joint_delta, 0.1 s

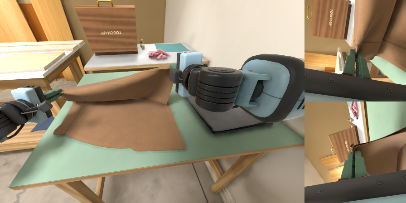R joints 137 44 -93 127 -158 78 -2, 610 -143 221, 97 9 -21, -21 -2 -98, 3. L joints 98 65 -65 114 -163 35 -25, 670 297 122, 95 -23 -20, -20 5 -98, 5. Torso joints 275. Base. Head -9 39. Camera 238 -13 386, 77 -12 -63, -15 -99 0

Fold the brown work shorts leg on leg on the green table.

R482512489551462532527497 L370489630520483499458497 T501 B500500500 E500500
